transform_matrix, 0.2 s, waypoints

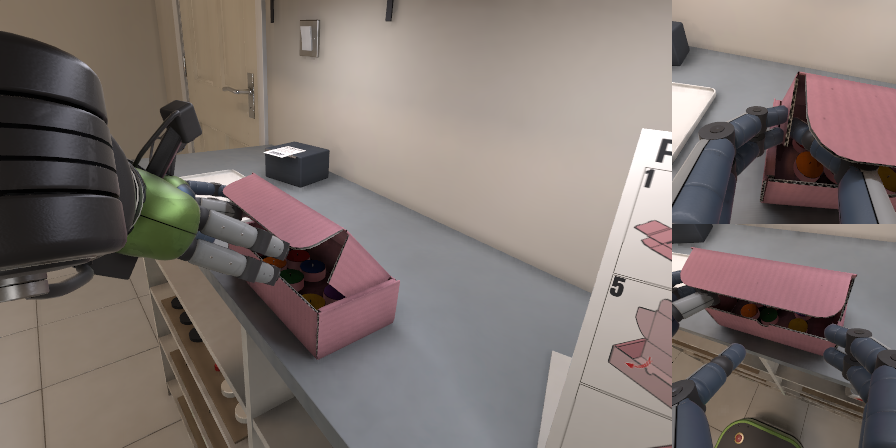R 402 -72 132, 75 30 -59, 39 -92 1, 71, tips 0 -44 146, 12 44 147, -12 44 147. L 496 99 94, 96 -3 -28, -1 -100 8, 0, tips 0 10 144, 12 -4 144, -12 -6 145. Base. Camera 277 -385 313, 56 71 -42, 80 -60 5
right matrix: 0.545 0.385 0.745 0.402 0.238 -0.923 0.303 -0.072 0.804 0.012 -0.594 0.132; gripper: 0.071; thumb: 0.000 -0.044 0.146; index: 0.012 0.044 0.147; middle: -0.012 0.044 0.147
left matrix: 0.278 -0.008 0.961 0.496 0.079 -0.996 -0.031 0.099 0.957 0.085 -0.276 0.094; gripper: 0.000; thumb: 0.000 0.010 0.144; index: 0.012 -0.004 0.144; middle: -0.012 -0.006 0.145
base: 0.000 0.000 0.000

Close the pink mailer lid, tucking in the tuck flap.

right matrix: 0.597 0.514 0.616 0.410 0.405 -0.856 0.322 -0.051 0.693 0.058 -0.719 0.148; index: 0.012 0.044 0.146
left matrix: 0.283 -0.008 0.959 0.496 0.078 -0.996 -0.032 0.099 0.956 0.083 -0.281 0.092; thumb: 0.000 -0.005 0.136; index: 0.012 0.011 0.136; middle: -0.012 0.003 0.141
